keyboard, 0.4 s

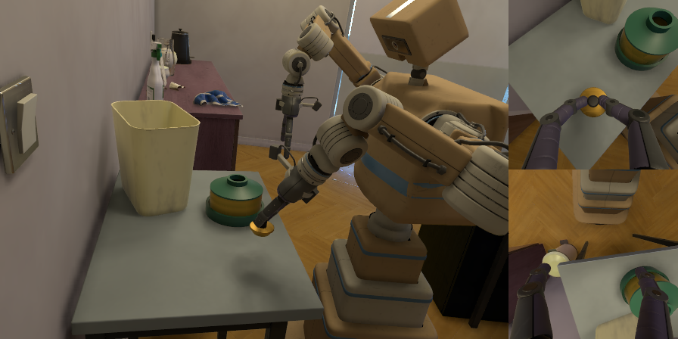R 127 362 1074, 0 100 0, -1 0 -100, 126, tips 0 -74 146, 0 74 147. L 60 391 686, -45 84 29, 54 0 84, 13, tips 0 15 146, 0 -15 146. Base. Camera 503, 4 38 92, 99 -10 0

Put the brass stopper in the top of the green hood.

L> a27 r23 w83 e11 x13
